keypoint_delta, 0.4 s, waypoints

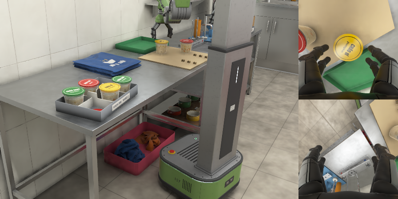R 524 401 2331, 0 100 0, -94 0 -35, 126, tips 18 -74 147, 18 74 147, -18 74 147, -18 -74 147. L 97 483 2172, 1 100 0, -94 1 -35, 98, tips 19 57 147, 18 -57 147, -18 -57 147, -18 57 147. Base. Camera 610, 1 40 91, 100 -2 0

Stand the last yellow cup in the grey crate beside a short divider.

R500500500500500500500500500i500500500m500500500 L501544498494499499502501502t500501500i500500500m500499500r500500500 B500500500
